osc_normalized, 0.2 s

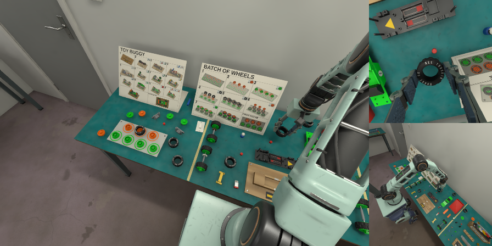R 552 -150 104, 1 0 -100, -1 100 0, 54. Base. Camera -13 160 768, 53 20 -82, 35 -94 0

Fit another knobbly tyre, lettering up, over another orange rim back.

[-0.093, 0.281, 0.013, 0.000, 0.000, 0.000, 0.34, 0.000, 0.000, 0.000]
